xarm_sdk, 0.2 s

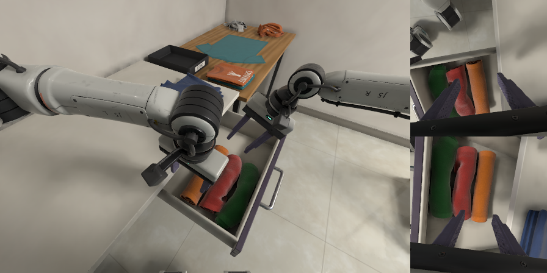R 493 -114 862, 10 39 -91, 50 78 39, 61. L 354 42 884, 15 13 -98, 52 83 19, 83. Base. Head 0 49. Camera 148 0 1282, 66 0 -75, 0 -100 0
right.set_servo_cartesian([492.6, -113.7, 862.4, 157.0, -6.7, 150.2])
right.set_gripper_position(405)
left.set_servo_cartesian([354.3, 41.8, 884.3, 169.0, 3.6, 147.3])
left.set_gripper_position(550)
base.move(0.0, 0.0, 0.0)
head.move(-0.1, 48.6)

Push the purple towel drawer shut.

right.set_servo_cartesian([467.7, -145.7, 861.8, 149.5, -5.7, 151.0])
right.set_gripper_position(352)
left.set_servo_cartesian([350.5, 61.2, 902.3, 170.5, 4.0, 146.9])
left.set_gripper_position(590)
base.move(0.1, 0.0, 0.0)
